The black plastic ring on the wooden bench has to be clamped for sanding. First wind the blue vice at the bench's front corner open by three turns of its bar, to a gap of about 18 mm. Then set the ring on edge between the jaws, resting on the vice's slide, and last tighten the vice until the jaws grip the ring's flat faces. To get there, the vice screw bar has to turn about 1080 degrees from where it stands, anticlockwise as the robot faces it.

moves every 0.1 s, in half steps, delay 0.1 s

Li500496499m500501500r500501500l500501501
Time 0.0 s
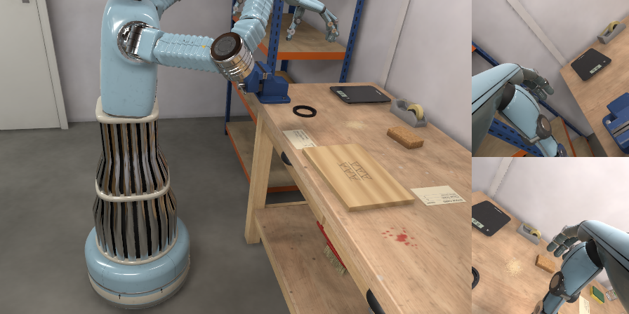C532 R563576556500600500597500524108t516523626i525655627m507655627r489656622l472656603e504576491 L519581651500600500403500476108t516477626i525345627m506345627r489344622l472344603e443569698

Li501490495m500511502r500508502l497497498
Li500490495m501511502r500510503l494498498
Li500490495m502511502r499510503l493498498
Li501490494m501511501r497511503l497509507
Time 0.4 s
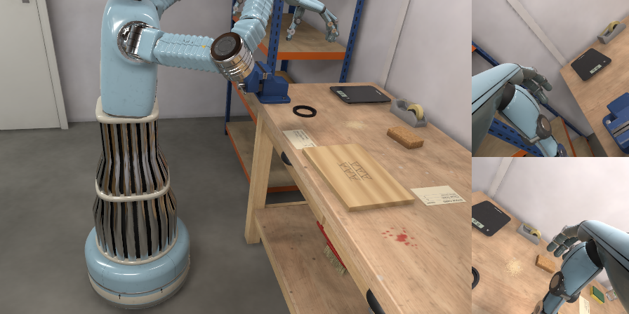C532 R563576556500600500597500524108t516523626i525655627m507655627r489656622l472656603e504576491 L519581651500600500403500476108t516477626i525334622m508356629r488354625l467345604e443569698

Li501490494m498511501r496511502l497509507
Li501491494m497510501r496511502l497509507
Li501491493m497510500r497511501l498510506
Li501491493m499510500r498511501l498510506
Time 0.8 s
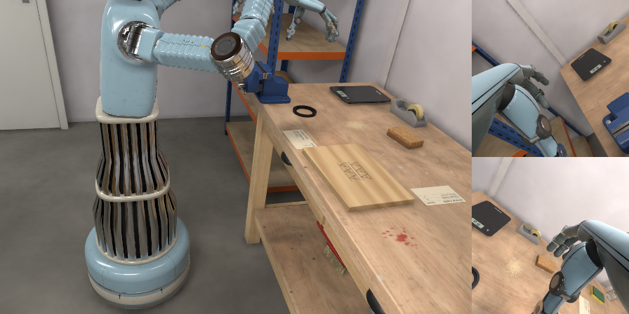C532 R563576556500600500597500524108t516523626i525655627m507655627r489656622l472656603e504576491 L519581651500600500403500476108t516477626i526321614m505370630r483368628l464359614e443569698

Li501491492m500510499r500510501l499510505
Li501492492m500510499r501510500l499510505
Li501492492m500510499r501510500l499510504
Li501493492m500510498r501510499l500510504
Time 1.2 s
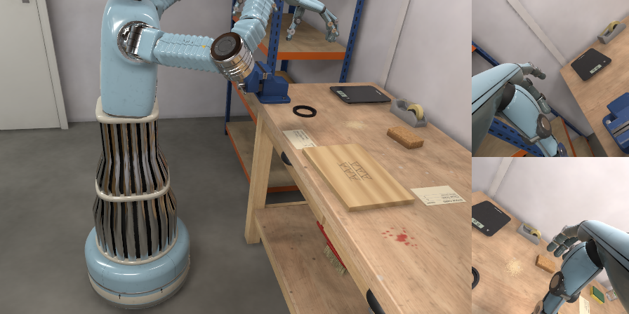C532 R563576556500600500597500524108t516523626i525655627m507655627r489656622l472656603e504576491 L519581651500600500403500476108t516478626i528310604m505383629r484382628l463374622e443569698

Li500494494m500510498r501510499l502510503
Li500496495m500509497r502510499l503509503
Rr500488503l500497502 Li500497497m500509497r502510498l504509502
Rr499453501l502470515 Li501497497m500509497r501510498l504509502
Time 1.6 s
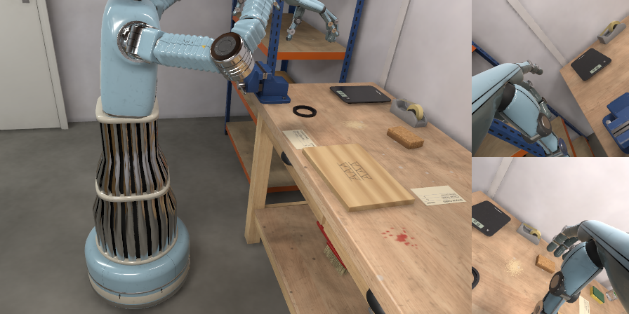C532 R563576556500600500597500524108t516523626i525655627m507655627r489653623l472655604e504576491 L519581651500600500403500476108t516477626i528303597m505395626r486395627l467387626e443569698

Ri501500500r500421477l507429508 Lm500509497r501509498l504509501
Rr502426450l509414472 Li500498497m500509496r501509497l504509501
Rr502459453l504442448 Li500498498m500508496r501509497l504509501
Rr501489478l502479459 Lm500508496r501509497l504510500
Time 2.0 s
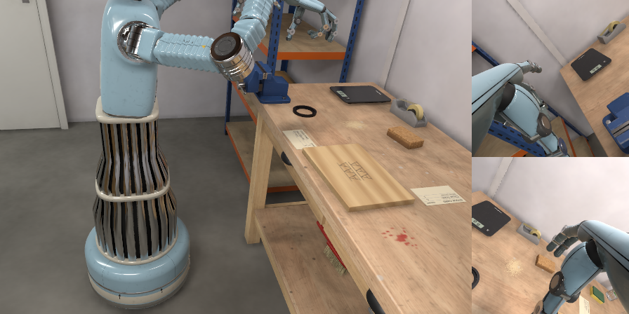C532 R563576556500600500597500524108t516522627i526655627m507655627r490565580l479563584e504576491 L519581651500600500403500476107t516477626i529300593m505407621r487407623l473402628e443569698

Rr501499497l500498480 Li500499499m501508495r501509496l504510500
Rt500499500r500499497 Lm501508495r501508496l504510499
R497502503500498500500t500500499r500499497l501501496 L499506504m500507495r501508496l503507499
R493506508499494502500r500499497l501500498 L496518511500502496500m499507495r501508495l501500500
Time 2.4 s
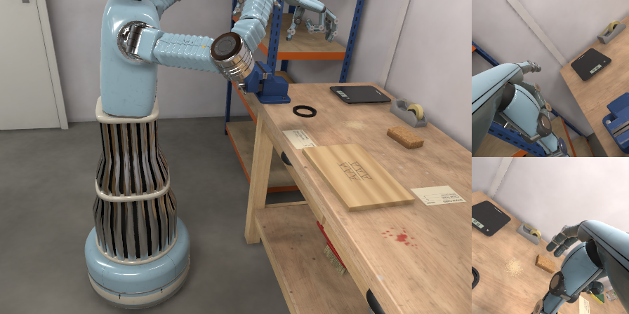C532 R563576556500600500597500524108t516524627i526655627m507655627r490563575l479561564e504576491 L519581652500600500403500476103t516477626i529299592m506417615r488418618l478417627e443569698

R487512517497486503500t500498499r500500497 L491538524495506490500m498507495r501508495l500496500
R481518527495478507500t500499500 L485562539493508485500m500506494r501507495l500496500
R475524533495474509500 L481576544492510480500m500506494r500507495l501501500e343478514
R474528535495472509500 L477582538494512476500m500506494r501507494l502506499e331422484
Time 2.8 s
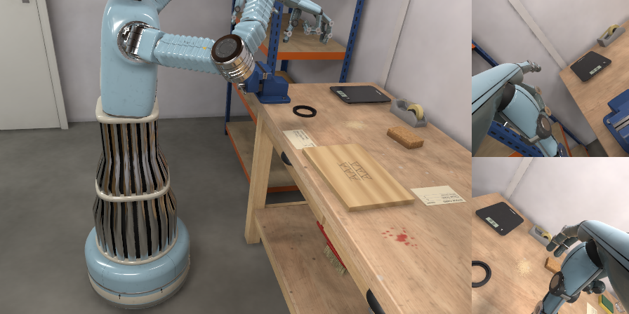C532 R559580561496600496592505538108t516523626i526655627m507655627r490563572l479561563e505578492 L517594659510599496402509482099t516477626i529299592m505425607r490427612l477414627e420570703

R475526533495472507500 L474578531493512478500m501506494r501507494l502505499e363392455
R479522528496476505500 L472572517494510483500m501505494r501506494l501501500e418404450
R482520525496478505500 L472566511493510485500m501505494r501506494l501501499e455444466
R483518522495480507500 L474562505493510485500m500505494r501506494l501501499
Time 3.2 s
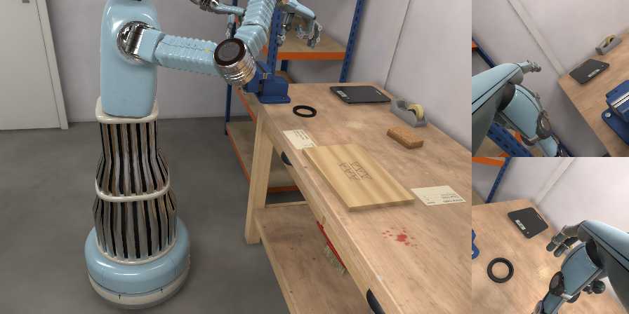C532 R554585568492599492583511555108t516523626i526655627m507655627r490563572l479561563e506581494 L513609663524597490403523489095t516477626i529299592m506432600r490435604l478419626e399552695

R486514520498484506500 L475548504494508487500m500504493r501505494l501500500
R489512517499488504500 L478538502497504490500m500504493r500505494l502503499e498488493
R488512515497488503500 L479536499499504491500m500504493r500505493l502503499e514470486
R489512513497488503500 L481538495496506492500m500503493r500505493l501500500e524470488
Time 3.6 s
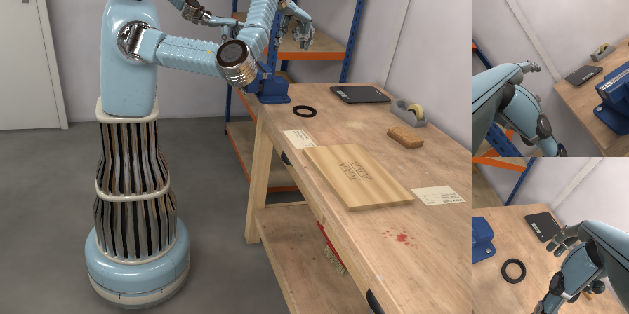C532 R551588571490599488576515563108t516523626i526655627m507655627r490563572l479561563e507582496 L508619664532594487405531493092t516477626i529299592m506438591r491442596l479423625e399550693

R490512515499488504500 L481536493495506492500m500503493r501504493l502501499e526484495
R487512519498486506500 L478538492495506490500m500503493r501504493l502501499e532492499
R484516520496484505500 L471542485496508488500m500502493r500504493l501500499e529510509
R484516520496482505500 L468548482494510487500m500502493r500503493l502502499e512542524
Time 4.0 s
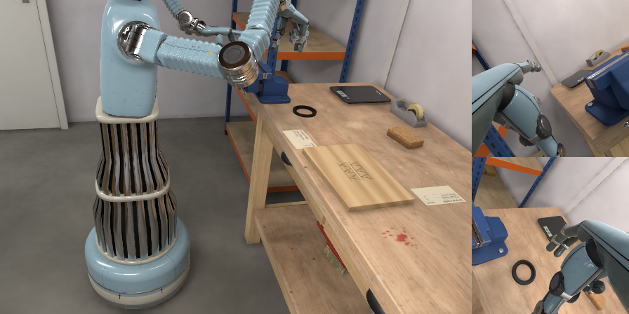C532 R548592575488598484567520572108t516523626i526655627m507655627r490563572l479561563e509583498 L502629661540590481408540497091t516477626i529299592m506441580r492448586l480423625e405548693

R482518525498480506500 L463554478493510485500m500501494r500503493
R478522530495478507500 L452564467494510483500m500500495r500503493l502503498
R478522530495476507500 L444572456494512483500m500499496r500502494
R483516522496482505500 L442572450492512482500m500499497r500500495l501502499
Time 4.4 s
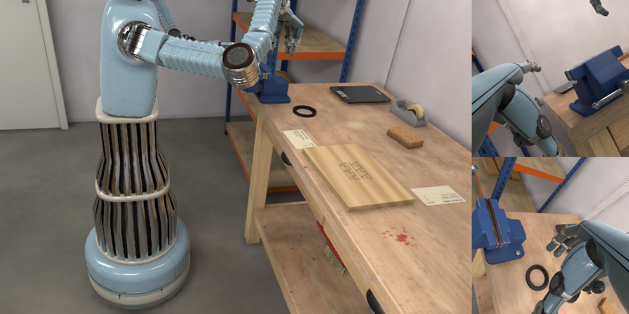C532 R543596582487597479553525581108t516523626i526655627m507655627r490563572l479561563e511586502 L492643652550583473415552502091t516477626i529299592m506441574r492451577l481427623e400570701

R489510511499490502500 L441568446492512482500m500498497r500499496l502504498
R494504504500496500500 L444562445494510483500r500499497
L452552450495508485500m500498497r500499497
L465538463496508492500m500498498r500499497l501502498
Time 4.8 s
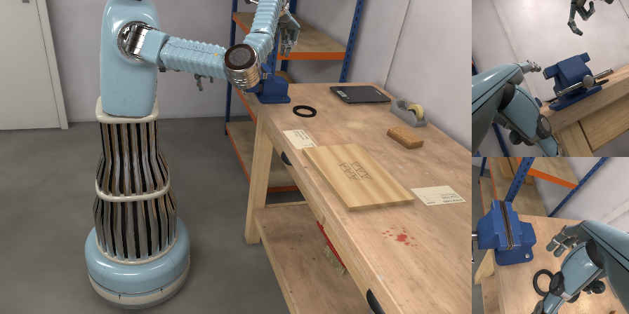C532 R542597583487597478550526583108t516523626i526655627m507655627r490563572l479561563e511586504 L482653642558575467422562504092t516477626i529299592m506439571r492449574l483431621e389595701

L479522477499506497500m500498498r500499497l501502498
Lr500498497l501502498
L499502497500502500500l502503498
Lr500498498l502503498
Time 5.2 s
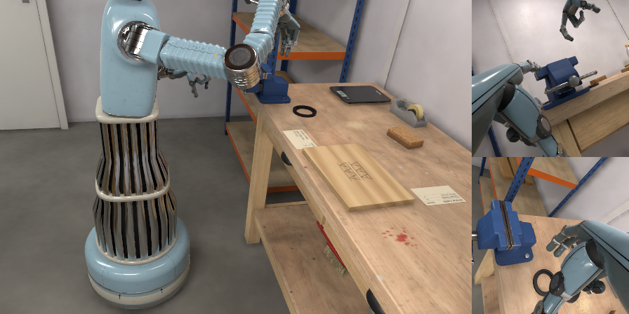C532 R542597582487597478550526582108t516523626i526655627m507655627r490563572l479561563e511586504 L480656639558573465423564506092t516477626i529299592m506437569r491447570l483434619e388599700

Lr500498497l502503498
R502502501 L505502498l502502498
R508508501500504500500 L515506489r499498498l502502498
R516518504503508499500 L525510478r499498498l502502498
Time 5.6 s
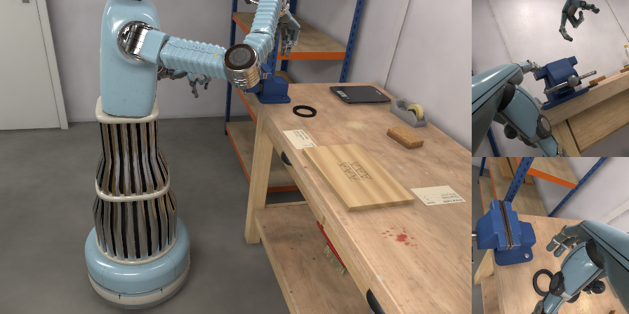C532 R544598583487597479552525581108t516523626i526655627m507655627r490563572l479561563e511587504 L482657637558573465423564506093t516477626i529299592m506437569r491445566l484437616e388601699

R523532507504514495500 L540512468r500498498l502502498
R531544507505518493500 L550512470r500498498l502502498
R537550510507522492500 L551510485r500498498l502501498
R541552511507524492500 L544508502l502501498
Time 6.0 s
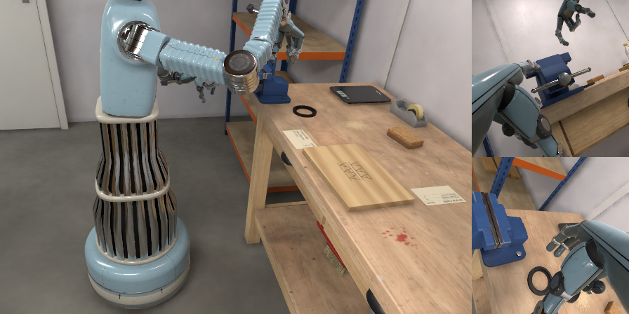C532 R551608585488598484565519574108t516523626i526655627m507655627r490563572l479561563e510592503 L492660633558573465423564506093t516477626i529299592m506437569r491442563l485439614e391614697

R541552511505524491500 L531506507l502501498
R539552510505524491500 L517516511l501502498
R539552510507524492500 L503544514l501502498
R541552511507522492500 L496572509l501502498
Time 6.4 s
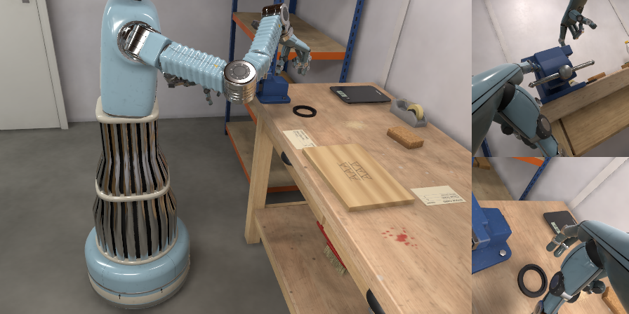C532 R560620588491599491578513562108t516523626i526655627m507655627r490563572l479561563e510599504 L495667635558573465423564506093t516477626i529298591m506437569r491442563l485441612e393618696

R541554511505522491500 L497580490l501501498
R541554511505524491500 L501580468i498504507l501501498
R539554510507524492500 L508568445i499506510l501501498
R539550510508524490500 L514546428i501506510l502502497
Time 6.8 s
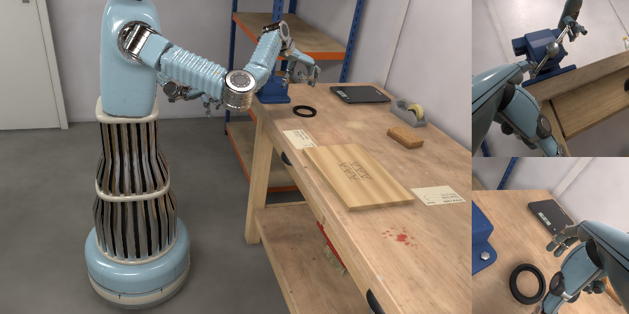C532 R568630590495600496587507549108t516523626i526655627m507655627r490563572l479561563e509607507 L497680629560572464424565504094t516477626i526295586m506437569r491442563l486442610e395631689

R537548510505522491500 L519520420i505507510
R531542507505518493500 L520494418i507507510l501502497
R522530504504514495500 L519468422i507507510l501502497
R513516500503508497500 L516444435i507505508
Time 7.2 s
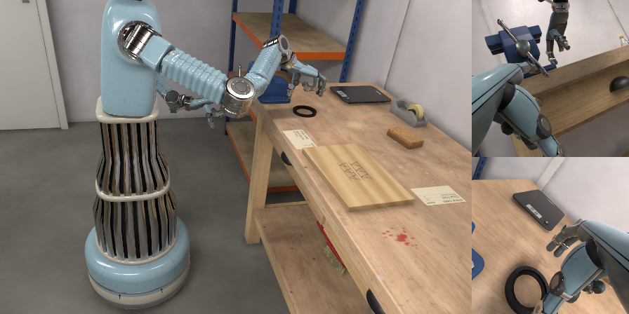C532 R575639592499600499593501537108t516523626i526655627m507655627r490563572l479561563e509613512 L501680613559573465423564503091t516477626i524302596m506437569r491442563l486445606e395643679

R505506498501504496500 L512424456i508501502l501501497e501508492
L507426475i509495493l501501497
R498500499500500500500 L502454488i509493491l501501497
R497498501 Li506493491l502502497
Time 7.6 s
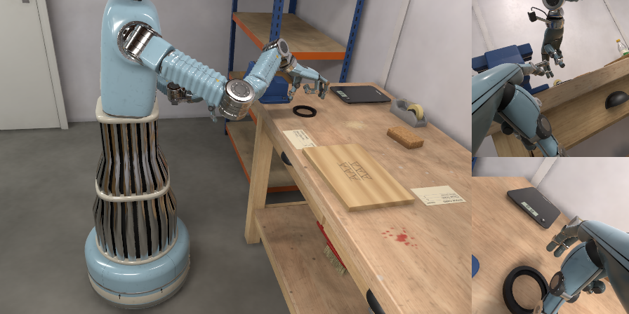C532 R576640592500600500594500535108t516523626i526655627m507655627r490563572l479561563e508614512 L503668607558574465422563505091t516477626i533302597m506437569r491442563l486446603e396644678

R499498502 Li499495492l502502497
Li494497495l501502497
R499500502 L499498502i492497495l501501497
Li492497495l501501497
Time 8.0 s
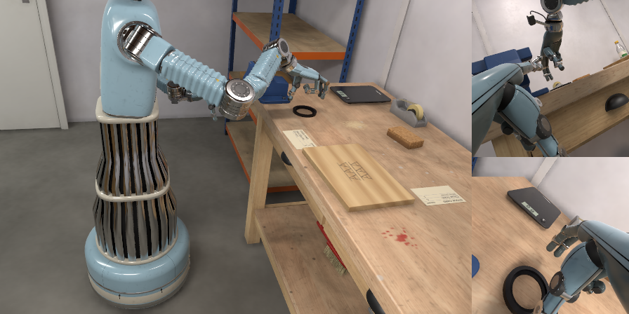C532 R576640592500600500594500535108t516523626i526655627m507655627r490563572l479561563e508614512 L503667607558574465423563506093t516477626i530298592m506437569r491442563l486448600e396644679

R499500504 Li492498495l501501497
Li494498495l501501497
Li498498496l502501497
Li502500500l502501497
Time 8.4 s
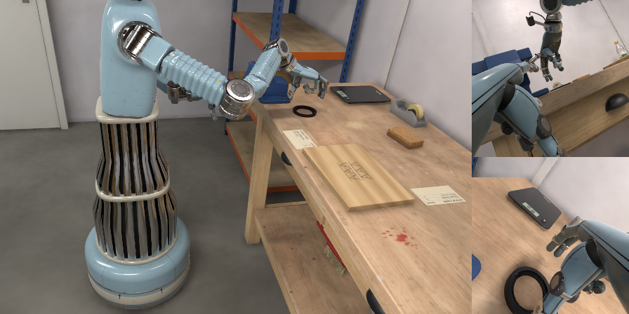C532 R576640593500600500594500535108t516523626i526655627m507655627r490563572l479561563e509614512 L503667607558574465423563506093t516477626i525297589m506437569r491442562l486449597e396644679

R499498497 Li506502503l502501497
R499500497 L500496500i508504506l501501497
R501508498 L496474509i506504506l501501497
R500520500 L495446526i500501502l502501497
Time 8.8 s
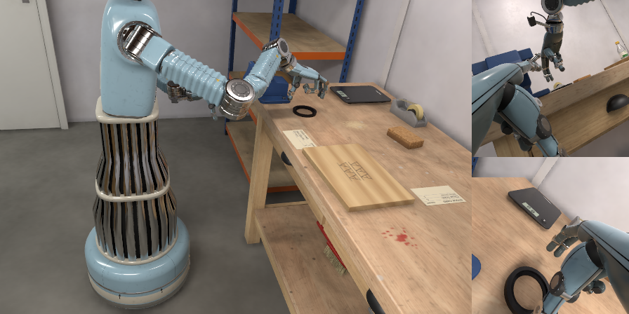C532 R576641592500600500594500535108t516523626i526655627m507655627r490563572l479561563e508614512 L503665608558574465423563506091t516477626i533302596m506437569r491442562l486450595e396643680

R500536500 L489438547i496497496l502501497
R499546502 L484442566i493493490l502501497e477428549
R497544501 L479466578l502501497e464428540
R494534500 L480492582i493493490l502501497e455438524
